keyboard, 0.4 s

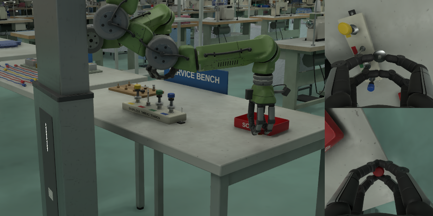R 304 438 1388, 0 100 0, 23 0 -97, 0, tips 19 -3 146, 18 4 146, -18 2 146, -18 -4 147. L 2 363 1830, 1 100 1, 91 -1 41, 22, tips 18 20 132, 18 -18 132, -18 -6 127, -18 7 127. Base. Camera 1313, 0 25 97, 100 0 0

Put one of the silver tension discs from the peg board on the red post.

L> a45 f16 s33 e4 x15
